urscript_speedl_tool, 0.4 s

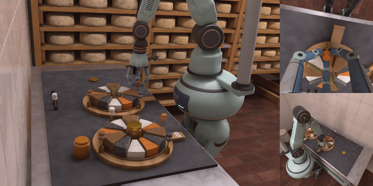R 26 463 1206, 2 100 1, -2 1 -100, 26, tips 0 -21 146, 19 10 146, -18 11 146. Base. Camera 1359, 3 39 92, 100 -8 0

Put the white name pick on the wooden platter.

speedl(in_tool([-0.001, 0.000, -0.022, 0.00, 0.00, 0.00]), a=5)
rq_move(203)
set_thumb([0.000, 0.000, 0.000])
set_index([0.000, 0.000, 0.002])
set_middle([0.000, 0.000, 0.000])
set_base([0.000, 0.000, 0.000])
